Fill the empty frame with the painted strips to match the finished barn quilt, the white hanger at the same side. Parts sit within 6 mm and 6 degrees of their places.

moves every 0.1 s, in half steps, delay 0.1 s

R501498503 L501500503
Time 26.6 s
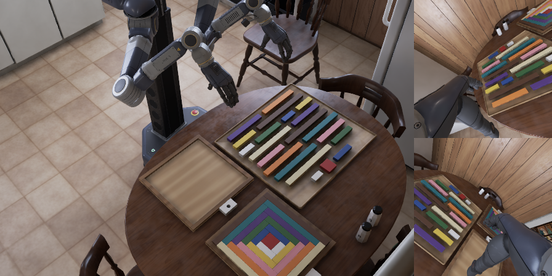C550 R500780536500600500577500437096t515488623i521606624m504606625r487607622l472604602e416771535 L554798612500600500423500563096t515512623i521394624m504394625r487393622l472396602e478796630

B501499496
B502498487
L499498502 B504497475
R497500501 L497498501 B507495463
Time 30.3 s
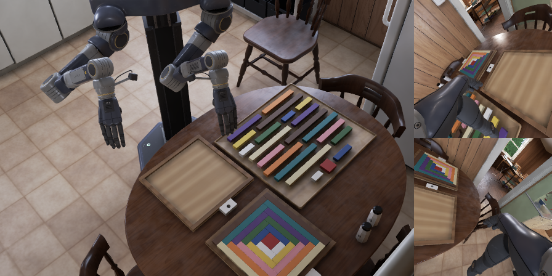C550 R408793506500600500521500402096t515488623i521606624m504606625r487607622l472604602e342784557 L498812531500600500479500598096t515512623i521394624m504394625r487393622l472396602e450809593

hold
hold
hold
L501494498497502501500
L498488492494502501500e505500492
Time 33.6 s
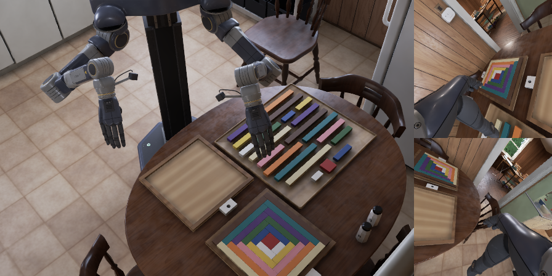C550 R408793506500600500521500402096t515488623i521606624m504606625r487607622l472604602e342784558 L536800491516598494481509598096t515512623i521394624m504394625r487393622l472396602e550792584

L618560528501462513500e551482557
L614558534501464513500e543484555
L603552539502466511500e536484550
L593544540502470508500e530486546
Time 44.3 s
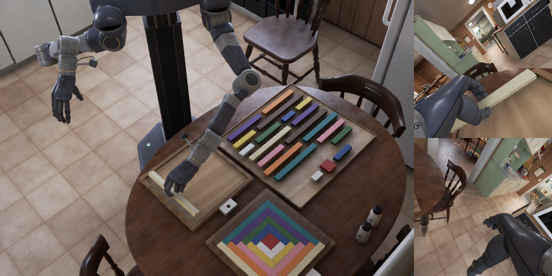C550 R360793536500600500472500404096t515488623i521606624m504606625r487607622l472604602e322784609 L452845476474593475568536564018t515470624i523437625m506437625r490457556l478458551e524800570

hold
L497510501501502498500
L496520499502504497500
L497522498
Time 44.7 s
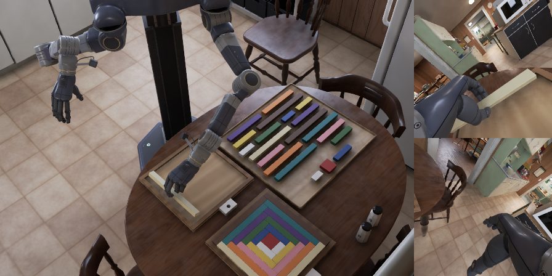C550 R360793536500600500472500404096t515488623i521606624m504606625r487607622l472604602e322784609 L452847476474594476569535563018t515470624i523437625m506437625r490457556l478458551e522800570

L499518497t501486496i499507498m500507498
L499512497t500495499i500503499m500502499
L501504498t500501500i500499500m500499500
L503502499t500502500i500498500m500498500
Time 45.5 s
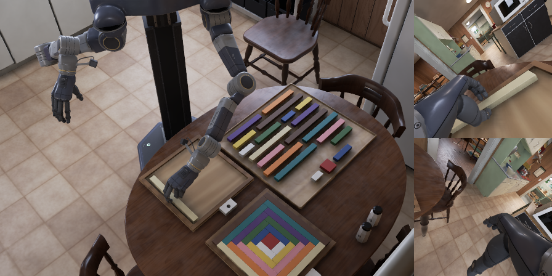C550 R360793536500600500472500404096t515488623i521606624m504606625r487607622l472604602e322784609 L451851475475594477569535563026t515473624i524433625m506433625r490457556l478458551e519802569

Lt500502500r500501502l500501501
L501498503r500500501l501500502
L501496503r500500501
L501494503t501502500
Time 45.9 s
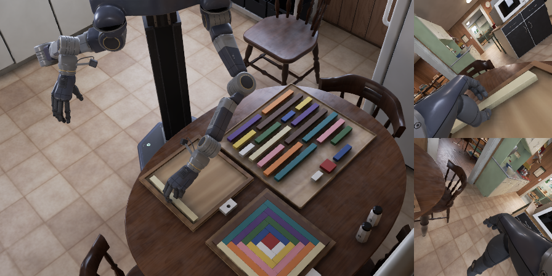C550 R360793536500600500472500404096t515488623i521606624m504606625r487607622l472604602e322784608 L451851475475594477570534563027t515475624i524432625m506432625r490459559l479459553e519802569

L497494498t501501500r500500502l500500502
L492496495m500499500l500501504
L490498493i500499500r500500502
L493498496t500499500r500500502l501501503
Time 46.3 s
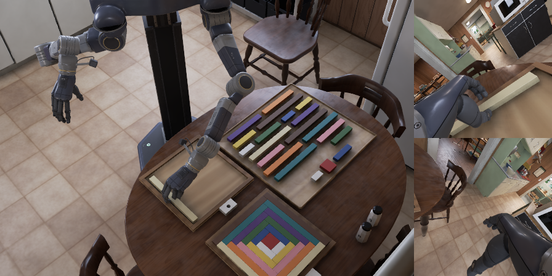C550 R360793536500600500472500404096t515488623i521606624m504606625r487607622l472604602e322784608 L450851473475594477570534563029t515476624i524432625m506432625r490459561l478460557e517801568

L497498498r500500502
L500496500r500500502
L504492505t499499500
L507486507t499501500i500498500m500498500r500501501
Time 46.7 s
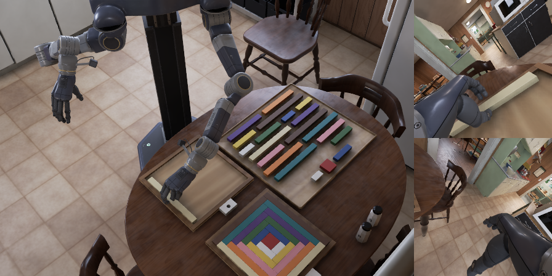C550 R360793536500600500472500404096t515488623i521606624m504606625r487607622l472604602e322784608 L449850473475594477570534563029t515475624i524431625m506431625r490459564l479461558e517801568

L507474507500498500500r500501501l500500501
L511462509500496500500r500500502
L532462521503486499500t500501500r500500502e555474507
L553468535507476500500
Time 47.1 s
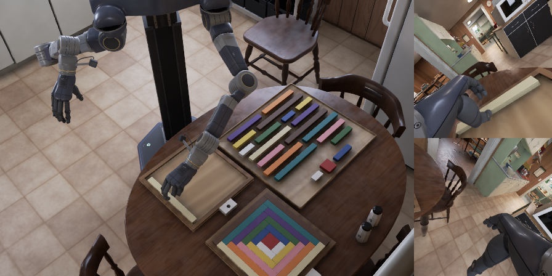C550 R360793536500600500472500404096t515488623i521606624m504606625r487607622l472604602e322784609 L453844475476594476566534567032t515476624i524429625m506429625r490459566l479461559e525797569

L571480549509470501500
L576490555509466501500
L578496556509464501500
L577498553512462500500
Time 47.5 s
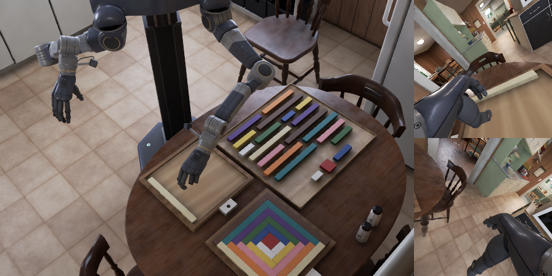C550 R360793536500600500472500404096t515488623i521606624m504606625r487607622l472604602e322784609 L469841486482595476548530583032t515477624i524429625m506429625r490460566l479461559e542795579

L579498552512462500500
L580498553510462499500e534528561
L580500553510464499500e530524560
L580500553510464499500e524524559
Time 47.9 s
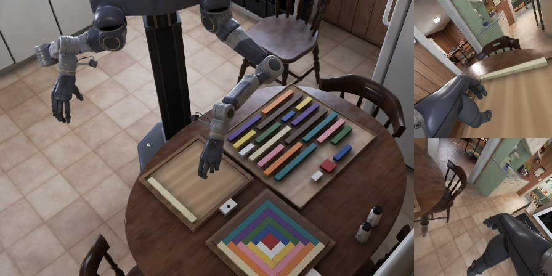C550 R360793536500600500472500404096t515488623i521606624m504606625r487607622l472604602e322784608 L486841497488597479523523595032t515477624i524429625m506429625r490460566l479461559e550801593

L581500551510464499500e518522557
L581500551512462500500e516518556
L580500553512462500500e514514552
L580502553510464499500e512512551
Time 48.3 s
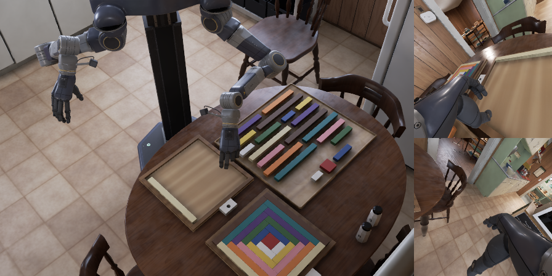C550 R360793536500600500472500404096t515488623i521606624m504606625r487607622l472604602e322784608 L504841509493598483495517599032t515477624i524429625m506429625r490460566l479461559e554806606

L580502553511464498500
L580500553513464499500
L580500550512464500500
L580500550510464499500e507502543
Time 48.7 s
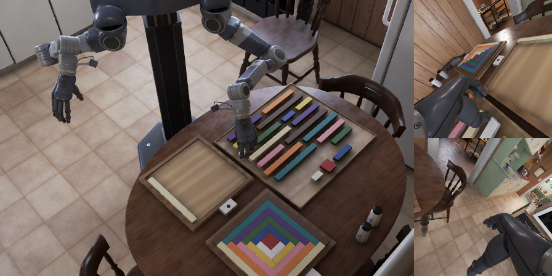C550 R360793536500600500472500404096t515488623i521606624m504606625r487607622l472604602e322784608 L521841520497599489469509594032t515477624i524429625m506429625r490460566l479461559e555808617

L580500553510464499500e508498539
L579500552510464499500e506498538
L574502548510466499500e502500533
L567504544508470498500e501500527
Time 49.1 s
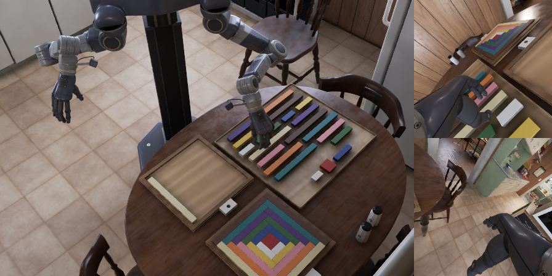C550 R361793536500600500472500404096t515488623i521606624m504606625r487607622l472604602e322784608 L538841531499600495445503583032t515477624i524429625m506429625r490460566l479461559e556808626

L555508536507476500500e500502522
L542510527506482499500e499502516
L527512518503488499500
L515512510503494499500
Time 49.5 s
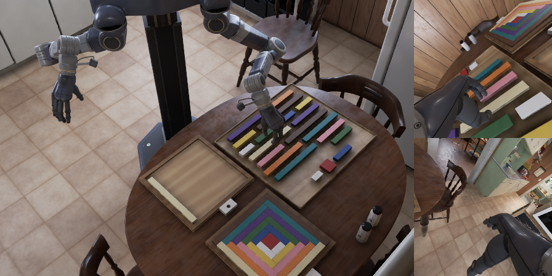C550 R361793536500600500472500404096t515488623i521606624m504606625r487607622l472604602e322784608 L548843537500600499433500574032t515477624i524429625m506429625r490460566l479461559e556809631

hold
hold
L499500502
hold
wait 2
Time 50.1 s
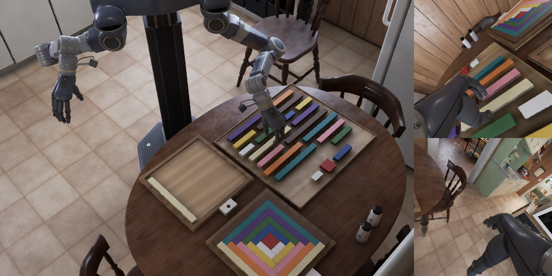C550 R361793536500600500472500404096t515488623i521606624m504606625r487607622l472604602e322784608 L549844538500600500432500574032t515477624i524429625m506429625r490460566l479461559e556809631

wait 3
L496516502500498500500
L495530504498496499500
L498530503
L499524502t500496500i500503500m500504500
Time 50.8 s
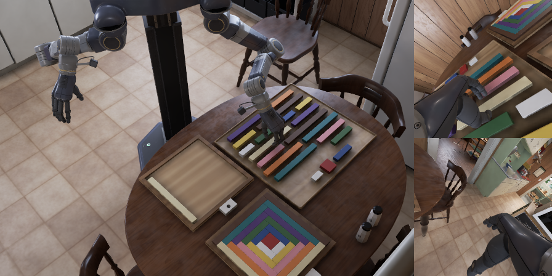C550 R361793536500600500472500404096t515488623i521606624m504606625r487607622l472604602e322784608 L548849538500600500431501573032t515477624i524429625m506429625r490460566l479461559e554812632

L501518503t500495500i500504500m500505500
L501512503i500504500m500505500
Lt500496500i500504500m500505500
Lt500496500i500504500m500504500
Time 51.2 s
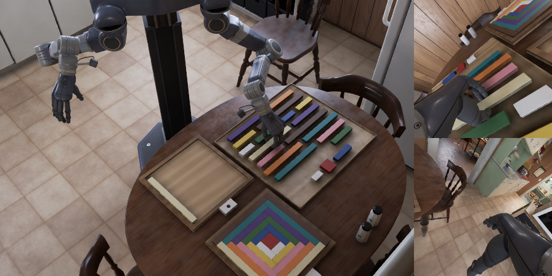C550 R361793536500600500472500404096t515488623i521606624m504606625r487607622l472604602e322784608 L548852538501600499431501573023t515472624i524434625m506435625r490460566l479461559e553813633

Lt500501500i500504500m500501500
Lt501494498i500502499m500503498r500500499
Lt502485496i499505498m500506497r500500497l500500497
L499490502t502479493i499507497m500509496l501500497
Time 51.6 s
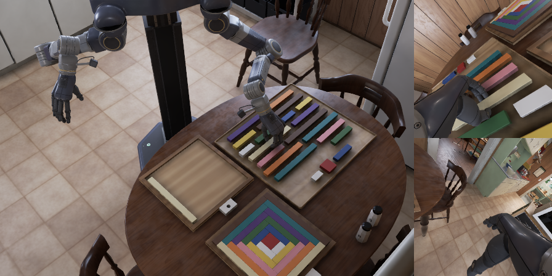C550 R361793536500600500472500404096t515488623i521606624m504606625r487607622l472604602e322784608 L548852538500600500431501573020t515471624i524436625m506436625r490460565l479461559e553813633

L499480502t502481494r500500497e509488494
L494462494i499509497m499510496r500500497l501499498e514484483
L484452485498500499500i499509498l500500498e514484468
L464458464495500497500t501482494r500500497l500500498e507490445
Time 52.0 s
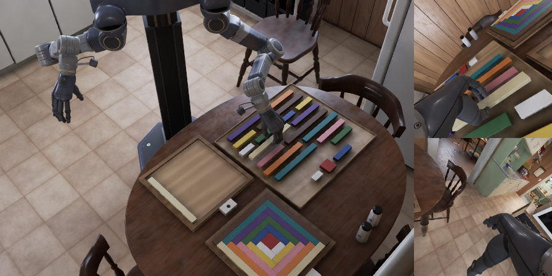C550 R361793536500600500472500404096t515488623i521606624m504606625r487607622l472604602e322784608 L546845536501600499431501573019t515470624i524436625m506436625r490460561l479460555e555810629

L445470442493500493500r500500497l500500498e498494422
L432484432491500492500e487498410
L430494428489500491500r500499497l500499498e478498409
L430498428489500491500e473496410
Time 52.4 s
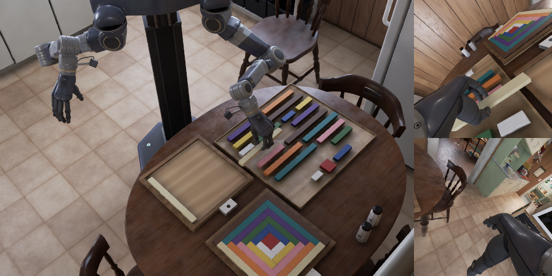C550 R361793536500600500472500404096t515488623i521606624m504606625r487607622l472604602e322784608 L533841522507600493432510572018t515470624i524436625m506436625r490459558l479460553e553809611

L429498429489500491500e465494412
L429498429489500491500r499499499l500499499e458492415
L430498428489500491500e454488417
L430498428489500491500e449484421
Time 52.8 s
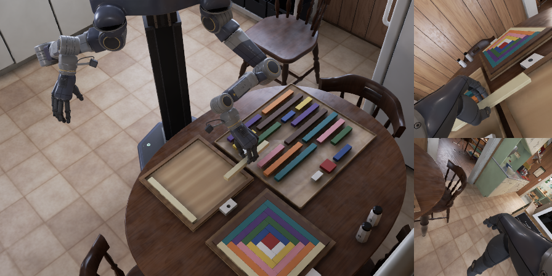C550 R360793536500600500472500404096t515488623i521606624m504606625r487607622l472604602e322784608 L518841505514598486432520571018t515470624i524436625m506436625r490458556l478459551e544807591

L429498429488500492500r500498499e442482424
L429498429490502493500e437480428
L432500432491502492500e433480434
L439502436491500492500e432480443
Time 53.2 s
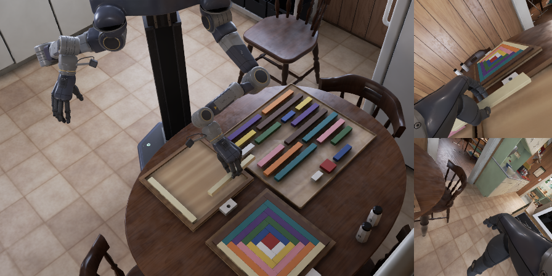C550 R360793536500600500472500404096t515488623i521606624m504606625r487607622l472604602e322784608 L503841489520596479434529570018t515470624i524436625m506436625r490457556l478459551e530803575

L445504445490500493500e434482454
L456506457492500495500
L469510467495500497500
L483512482497500498500
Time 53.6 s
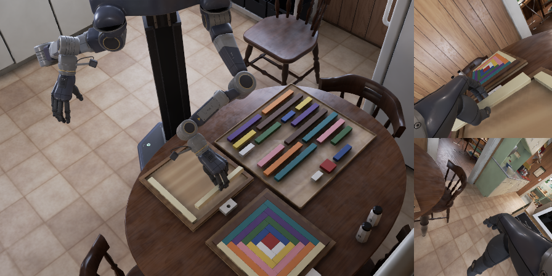C550 R360793536500600500472500404096t515488623i521606624m504606625r487607622l472604602e322784608 L493843478524594475435535568018t515470624i524436625m506436625r490457556l478459551e517799567

L493512493
hold
hold
hold
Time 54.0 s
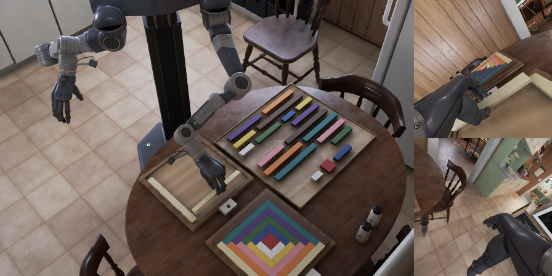C550 R360793536500600500472500404096t515488623i521606624m504606625r487607622l472604602e322784608 L492845477525593474436536568018t515470624i524436625m506436625r490457556l478459551e515800567

hold
L504514501500504500500
L507528497501506503500
L508528496
L505518496t500486496i499507498m500507498
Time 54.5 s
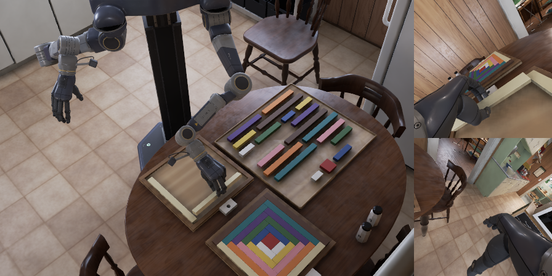C550 R360793536500600500472500404096t515488623i521606624m504606625r487607622l472604602e322784608 L493849476523594474437535569018t515470624i524436625m506436625r490457556l478459551e516801568

L499510497500500500500t500495499i500502499m500502499
L499506497t500501500i500499500m500499500
Lt500502500i500498500m500498500
Lt501503500i500497500m500497500
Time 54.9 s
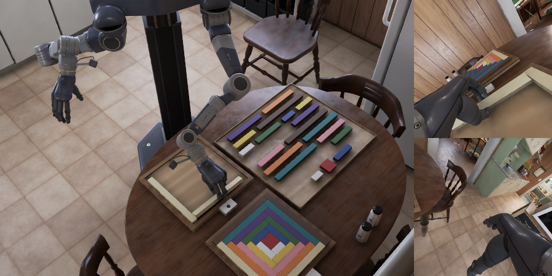C550 R360793536500600500472500404096t515488623i521606624m504606625r487607622l472604602e322784608 L493851475523594474437535569022t515471624i524435625m506435625r490457556l478459551e514801567

hold
hold
Lt500501500r500501501l500501501
Lr500501502l500501504
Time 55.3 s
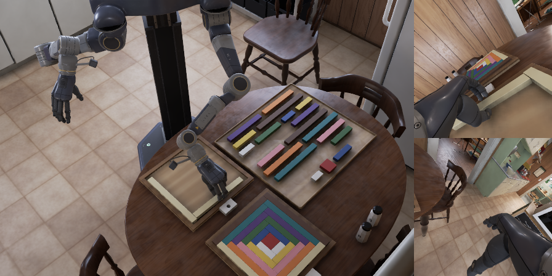C550 R360793536500600500472500404096t515488623i521606624m504606625r487607622l472604602e322784608 L493851475523594474437535569026t515474624i524432625m506432625r490457556l478459551e514801567

L502498504t500501500i500499500m500499500r500502506l500501503
Lr500501504l501501506
Lr500503504l501501504
Lr500502504l501501504
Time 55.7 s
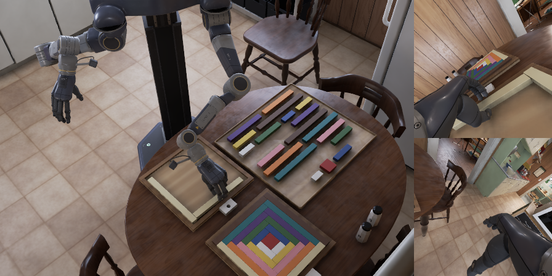C550 R360793536500600500472500404096t515488623i521606624m504606625r487607622l472604602e322784608 L493851475523594474437535569028t515474624i524432625m506431625r490459561l478460557e514802568

hold
hold
L507498497r500499501
L513498492r500499501
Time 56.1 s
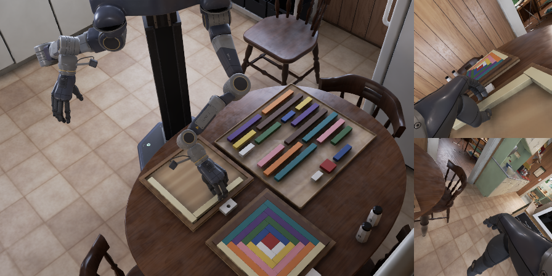C550 R360793536500600500472500404096t515488623i521606624m504606625r487607622l472604602e322784608 L493851475523594474437535569028t515474624i524431625m506431625r490461565l479461559e514801568

L513498492r500499501
L509498494
hold
L503496499
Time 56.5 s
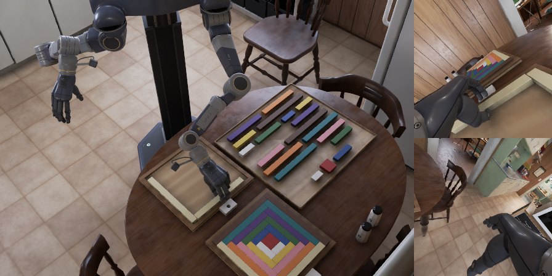C550 R360793536500600500472500404096t515488623i521606624m504606625r487607622l472604602e322784608 L495851473523594474437535569029t515475624i524431625m506431625r490460566l479461559e514801567

L499492504
L498486506t500501500i499498500m500498500
L500474507
L506464509i500499500
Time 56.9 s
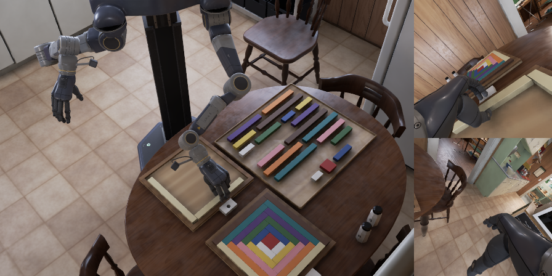C550 R360793536500600500472500404096t515488623i521606624m504606625r487607622l472604602e322784608 L495849473523594474437535569030t515476624i524430625m506430625r490460566l479461559e515800567

L527464520503500502500e536492507
L552468534507500504500e561496521
L572478547507500507500e574506537
L584488555509498508500e575514549
